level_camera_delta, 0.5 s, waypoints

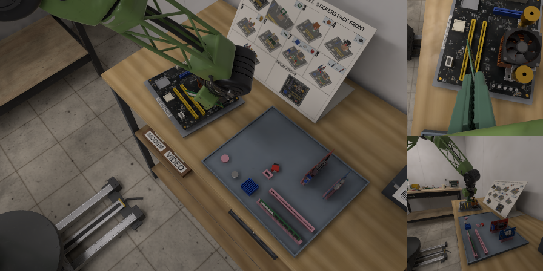R -64 753 607, -37 84 39, 56 -13 82, 3. Base. Camera 850, -6 84 53, 100 8 0

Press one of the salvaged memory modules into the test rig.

R466519553512543532497 B500500500
